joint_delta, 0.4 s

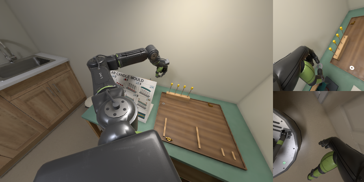R joints 20 28 -109 31 105 -21 24, 123 -333 438, -71 23 -67, 61 -28 -74, 96, tips 15 -12 123, 21 106 124, 4 106 125, -13 107 122, -28 104 102. L joints 90 103 -83 102 78 -60 21, 390 582 1052, 4 1 -100, -94 -33 -4, 10, tips 17 -25 107, 19 -57 108, 7 -44 68, -10 -42 60, -22 -40 54. Torso joints 449. Base. Head 73 42. Camera 45 82 1425, 22 71 -67, 96 -29 0

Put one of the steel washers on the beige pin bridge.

R497497506493504498491500t500500500i500500500r500500500 L527585485390590507321497t500499499i501504498m500500500r500500500l500500500 B500500500
